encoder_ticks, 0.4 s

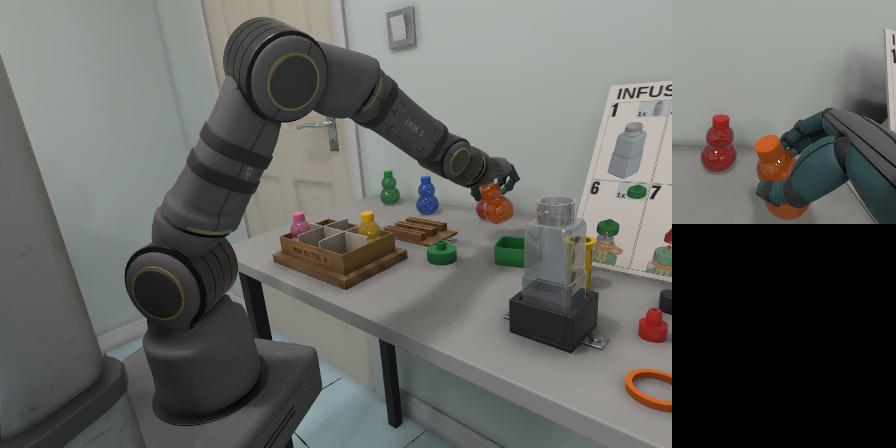R joints 79 30 47 104 -5 -6 23, 547 -307 96, 63 16 -76, 52 -81 26, 33, tips 13 16 104, 18 61 105, 3 62 105. Torso joints 407. Base. Camera -290 -384 314, 86 42 -29, 40 -91 -13
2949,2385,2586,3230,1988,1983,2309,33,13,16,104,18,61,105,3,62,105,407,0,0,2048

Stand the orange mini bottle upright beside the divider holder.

3036,2429,2669,3304,2057,1867,2415,18,14,31,101,18,52,103,3,56,104,407,0,0,2048
